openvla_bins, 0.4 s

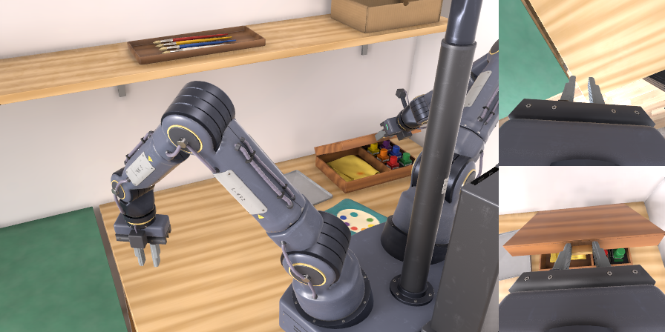R 446 -102 1692, -26 28 92, 92 -22 33, 40. L -228 214 1172, 3 82 57, 99 5 -13, 24. Base. Camera 962, -2 -86 -51

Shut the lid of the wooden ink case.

139 189 138 107 132 120 85 128 128 128 128 128 128 55 128 128 128
